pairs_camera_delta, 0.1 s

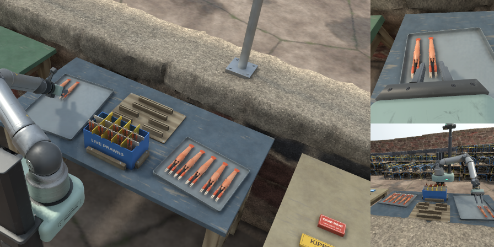R -632 -171 2092, 19 1 98, 93 31 -19, 36. Base. Camera 1401, 11 -74 -67

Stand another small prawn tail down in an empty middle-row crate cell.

position x=+0 y=+3 z=+3 | base forward=+0 left=+0 turn_left=+0.0
